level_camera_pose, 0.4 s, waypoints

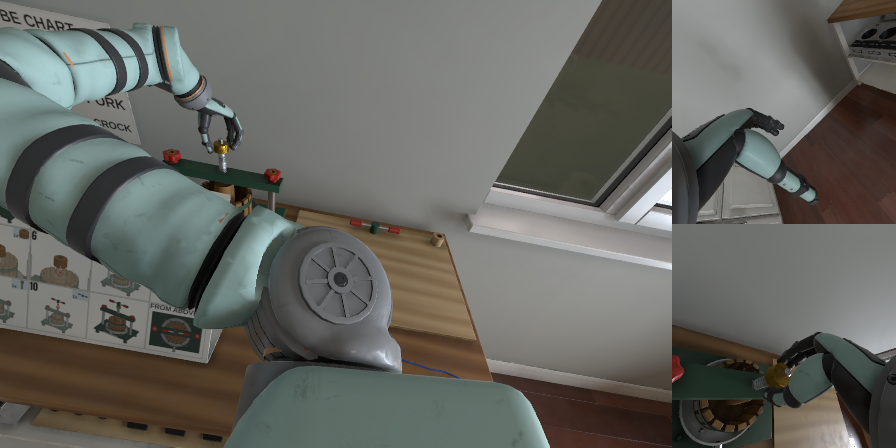R -202 295 589, 0 100 -1, 62 1 78, 34, tips 12 16 104, 18 63 106, 3 63 106. L -349 272 -453, 0 100 0, 100 0 -9, 81, tips 13 10 103, 18 -89 104, 3 -89 105. Base. Head -85 38. Camera 1343, 10 62 78, 99 -17 0
R449574397500600499562501578034t500500500i500500500m500500500 L413568137500600500600500491081t500500500i500500500m500500500 B500500500 E500500

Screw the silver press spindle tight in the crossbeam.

R450574397500600500486500599035t499500500
